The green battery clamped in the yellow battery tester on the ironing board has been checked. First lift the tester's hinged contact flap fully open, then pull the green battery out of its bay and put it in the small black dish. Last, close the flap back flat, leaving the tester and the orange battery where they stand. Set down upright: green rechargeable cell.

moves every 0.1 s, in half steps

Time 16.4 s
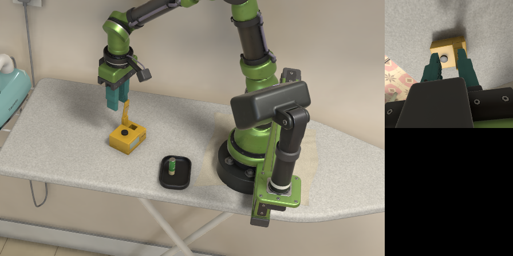C541 R474754559498600502552500586028e537651539

R533514480502500505500
R530520483502500505500
R525526484503500503500
R517530487503500503500
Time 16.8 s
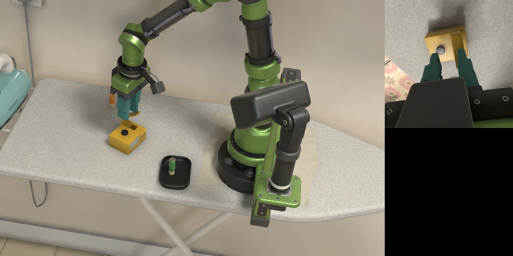C541 R481758555494600504552500586028e542650538

R511530493
R505526498
R503520499
R502512501
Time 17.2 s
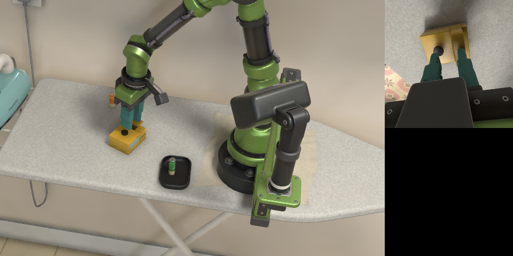C541 R483763554493600504552500586028e539651538

hold
hold
R502496501
R500482500500500500516
R493458495
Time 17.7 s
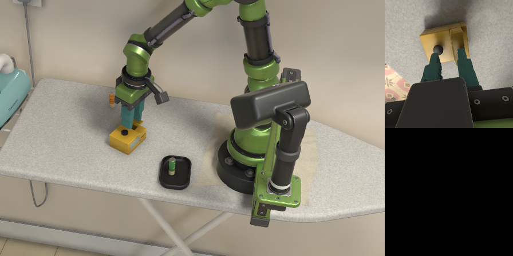C541 R483763554493600505552500586028e541650537

R489438490499500502540
R481432482500498500540
R474438478500498500540
R479454482500500500540
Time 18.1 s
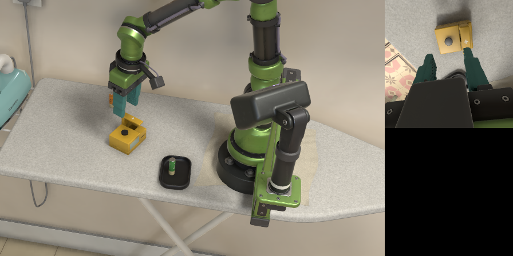C541 R479748550492600504551500586052e548649536

R487472489500500500540
R493488495500500500527
hold
hold
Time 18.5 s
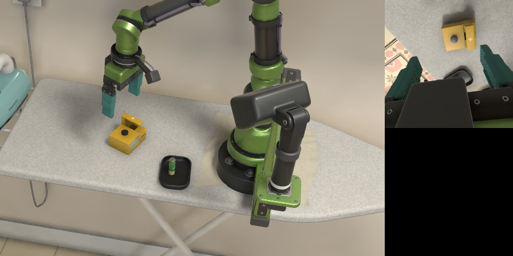C541 R477744549492600505551500586094e548649536

hold
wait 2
R502502501
hold
R500500500
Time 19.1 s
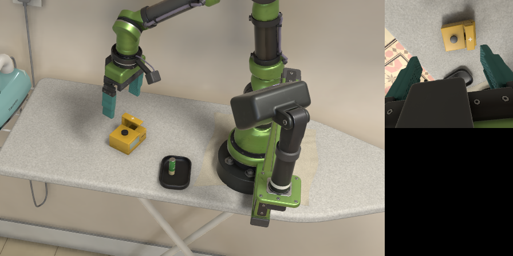C541 R477744549492600504551500586094e548649536

hold
hold
hold
hold
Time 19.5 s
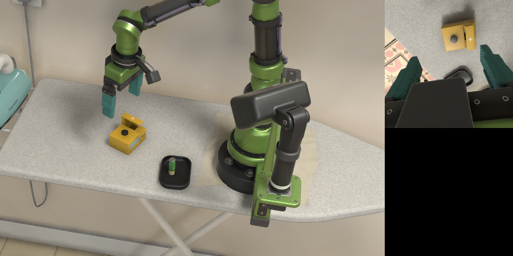C541 R477744549492600504551500586094e548649536

hold
hold
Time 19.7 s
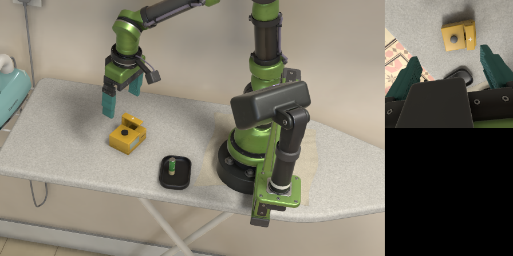C541 R477744549492600504551500586094e548649536

hold
hold
hold
hold
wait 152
done
